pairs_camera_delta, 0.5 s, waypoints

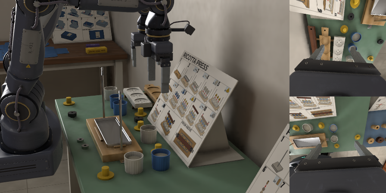R 37 -40 1236, 0 95 32, 28 31 -91, 110. L 7 -134 1757, 1 95 32, -96 10 -25, 87. Base. Camera 645, 0 -95 -32

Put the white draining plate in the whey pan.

R: position x=+1 y=+1 z=+1 rotation rx=-0.2 ry=+0.0 rz=-0.2 | L: position x=-30 y=+6 z=+103 rotation rx=+0.5 ry=-0.7 rz=-0.2 | base forward=+0 left=+0 turn_left=+0.0
